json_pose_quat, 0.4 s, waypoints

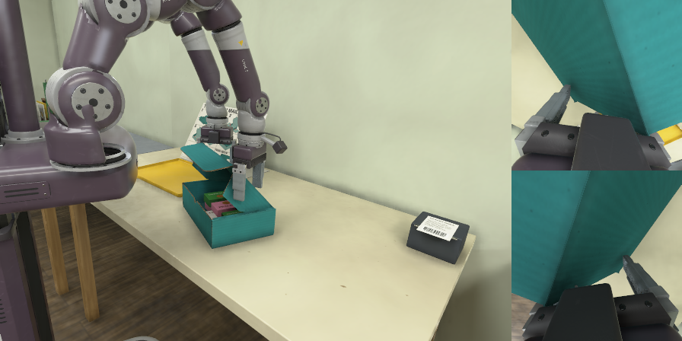R 417 -121 143, 0 0 -100, 81 59 0, 94. L 417 113 143, 0 0 -100, -81 58 -1, 94. Base. Camera 64 -799 451, 46 83 -32, 88 -46 5
{"right": {"position": [0.417, -0.121, 0.143], "rotation": [0.000, 0.454, 0.891, 0.002], "gripper": 0.094}, "left": {"position": [0.417, 0.113, 0.143], "rotation": [0.001, -0.456, 0.890, -0.003], "gripper": 0.094}, "base": [0.000, 0.000, 0.000]}

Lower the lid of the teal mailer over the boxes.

{"right": {"position": [0.414, -0.137, 0.125], "rotation": [0.001, 0.580, 0.815, -0.002]}, "left": {"position": [0.404, 0.147, 0.157], "rotation": [0.002, -0.621, 0.784, -0.001]}}
